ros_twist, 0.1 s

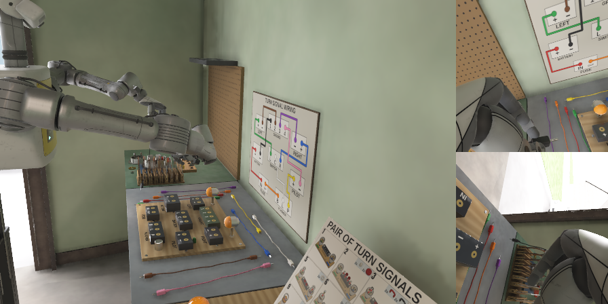R 597 226 217, 38 60 -70, -85 53 0, 14, tips 15 29 134, 16 71 135, 7 47 80, -11 43 71. L 506 422 336, 7 -25 -97, -97 -25 0, 0, tips 17 -39 134, 17 -61 135, 7 -49 68, -11 -47 60. Base. Camera 337 -1220 680, 28 92 -27, 96 -28 3

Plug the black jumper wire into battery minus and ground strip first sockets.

right_twist: {linear: {x: 0.001, y: 0.046, z: -0.004}, angular: {x: 0.00, y: 0.00, z: 0.00}}
right_gripper: {position: 0.014}
right_thumb: {thumb_x: 0.000, thumb_y: 0.000, thumb_z: 0.000}
right_index: {index_x: 0.000, index_y: 0.000, index_z: 0.000}
right_middle: {middle_x: 0.000, middle_y: 0.000, middle_z: 0.000}
right_ring: {ring_x: 0.000, ring_y: 0.000, ring_z: 0.000}
left_twist: {linear: {x: 0.050, y: -0.085, z: 0.121}, angular: {x: 0.16, y: 0.01, z: -0.53}}
left_gripper: {position: 0.000}
left_thumb: {thumb_x: 0.000, thumb_y: 0.000, thumb_z: 0.000}
left_index: {index_x: 0.000, index_y: 0.000, index_z: 0.000}
left_middle: {middle_x: 0.000, middle_y: 0.000, middle_z: 0.000}
left_ring: {ring_x: 0.000, ring_y: 0.000, ring_z: 0.000}
cmd_vel: {linear: {x: 0.000, y: 0.000}, angular: {z: 0.00}}
